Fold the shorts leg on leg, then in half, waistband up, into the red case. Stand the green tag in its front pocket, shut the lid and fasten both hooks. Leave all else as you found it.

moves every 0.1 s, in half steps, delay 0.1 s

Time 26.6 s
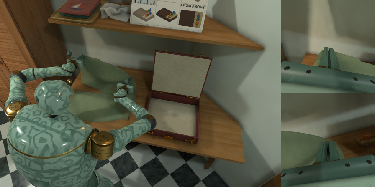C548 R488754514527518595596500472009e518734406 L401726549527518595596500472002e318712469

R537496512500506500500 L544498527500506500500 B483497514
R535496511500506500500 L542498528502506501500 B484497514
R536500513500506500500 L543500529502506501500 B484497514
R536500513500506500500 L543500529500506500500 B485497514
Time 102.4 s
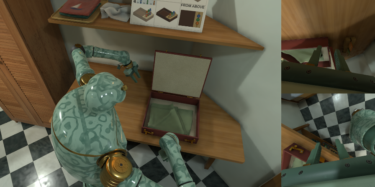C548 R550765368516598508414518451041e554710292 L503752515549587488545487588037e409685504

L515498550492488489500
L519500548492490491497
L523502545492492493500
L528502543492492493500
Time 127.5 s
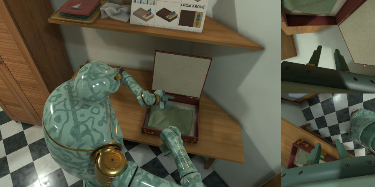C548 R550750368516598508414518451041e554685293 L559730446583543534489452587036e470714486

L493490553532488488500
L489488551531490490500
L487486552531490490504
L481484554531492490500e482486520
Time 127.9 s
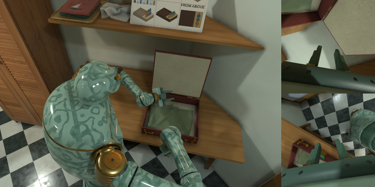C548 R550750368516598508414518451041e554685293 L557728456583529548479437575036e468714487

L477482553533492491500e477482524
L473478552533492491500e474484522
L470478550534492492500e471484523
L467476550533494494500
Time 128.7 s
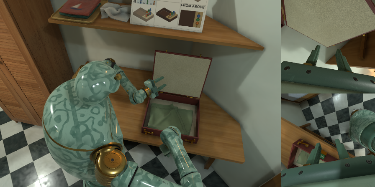C548 R550750368516598508414518451041e554685293 L544719478579491561465412533044e455707497

L465480542536496497500e468470521
L464482539536496497500e469470519
L463482537535496499503
L459482536537498500500
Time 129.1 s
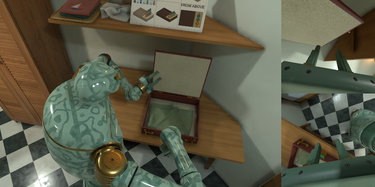C548 R550750368516598508414518451041e554684293 L537715487577474558463407508044e448701502

L457482535537498500500
L460484535536498502500
L463486532536498502503
L469488531536498502500
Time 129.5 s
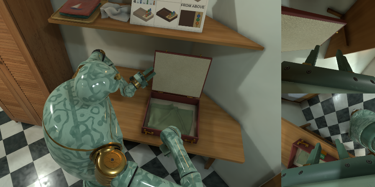C548 R550750368516598508414518451041e554684293 L527711496576458549464409478050e437693505

L474490529535500504500
L481492530536500504500
L483494530538500505500
L487494527536500506500
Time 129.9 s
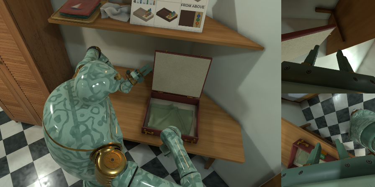C548 R550750368516598508414518451041e554684293 L523710502578450538467416457050e432690506

L487494527537500507504
L490496526536502509500
L492498526536502509505
L498498524536502509500
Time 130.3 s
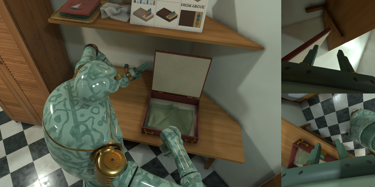C548 R550750368516598508414518451041e554684293 L520709508581446521471432433055e427685507

L501498523535502511500
L504498521535502511500e498480503
L505500519534502512500e496484503
L507500520534502512503e493488501
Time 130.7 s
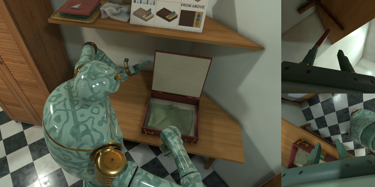C548 R550750368516598508414518451041e554685293 L521709512585448507474448419055e427683507

L508502518536502513500
L509502517535504515500
L512502516535504515500
L516502516535502515500
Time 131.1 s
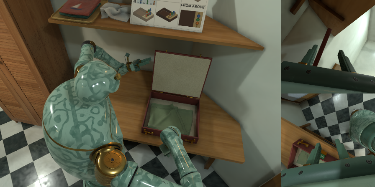C548 R550750368516598508414518451041e554684293 L523709517590457492477469408058e425681507

L515502513529502514500
L508502507514502508503
L501500503
L498498499500500500500
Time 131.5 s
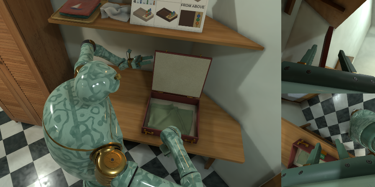C548 R550750368516598508414518451041e554684293 L526710519593466485478483404061e425679507

hold
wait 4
L501500498
hold
L499498497
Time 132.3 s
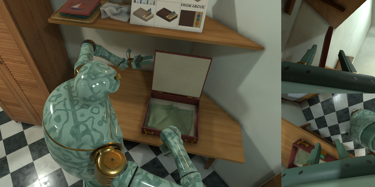C548 R550750368516598508414518451041e554684293 L526710519593466485478483404061e425679507

hold
hold
L524492498500500500496
L547484494
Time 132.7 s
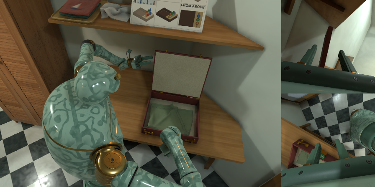C548 R550750368516598508414518451041e554684293 L526710519593466485478483404061e425679507

R500500500 L550482494500500500496
L540484495
L529488498500500500496
L517492498
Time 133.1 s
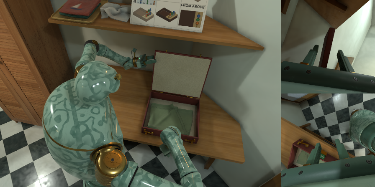C548 R550750368516598508414518451041e554684293 L536706517593466485478483404053e430680508

L510496499500500500496
hold
L498500499500500500496
hold
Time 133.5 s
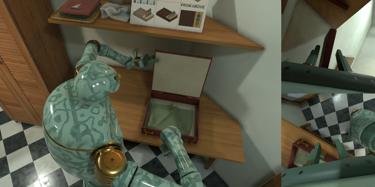C548 R550750368516598508414518451041e554684293 L538705517593466484477483404045e432680508

L498498499500500500496
hold
L500498500500500500496
hold
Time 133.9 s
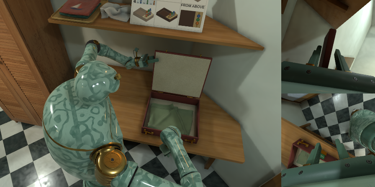C548 R550750368516598508414518451041e554684293 L538705517593466484477483404037e432680508

L498500499500500500497
hold
L500500500500500500496
L500498500
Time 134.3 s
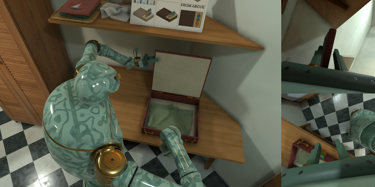C548 R550750368516598508414518451041e554684293 L538705517593466484477483404030e432680508

L500498500500500500496
hold
hold
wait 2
L496498486505500498500
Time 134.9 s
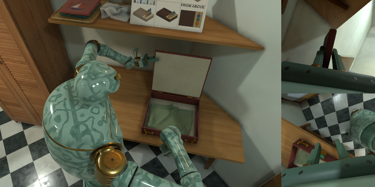C548 R550750368516598508414518451041e554684293 L538705517593466484478483404022e432680508

L495494476510500499500
L492494473511500497500
L492494470513500498500
L492496466513500498500
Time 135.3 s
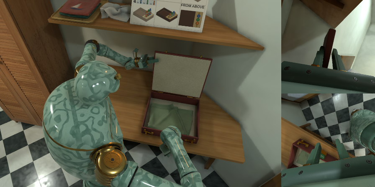C548 R550750368516598508414518451041e554684293 L537705513592466482478490403023e430679508

L491494463514500496500
L489496462516500495500
L490498460516500495500
L490500457518502496500
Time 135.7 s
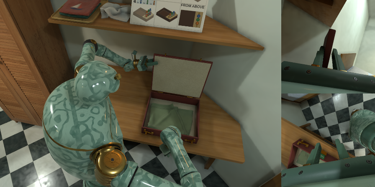C548 R550750368516598508414518451041e554684293 L535704505592466479478501402023e427679508

L491500456518502496500
L489502455518500496500
L488504452519500495500
L487506449521502496500
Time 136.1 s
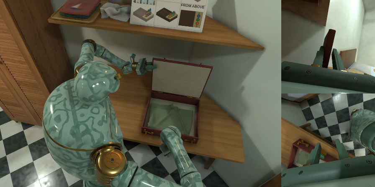C548 R550750368516598508414518451041e554684293 L533704497591466475478513403022e426678507

L487508449521502496500
L489510450521500496500
L489512450522500494500e506500501
L487516449522502494500e508498502
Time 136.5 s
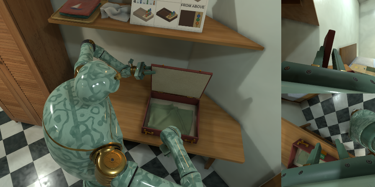C548 R550750368516598508414518451041e554684293 L531706486590467470479529407022e425679507

L488518447521502496500
L487520449523500497500
L487522449524500495500
L486526451524502495500
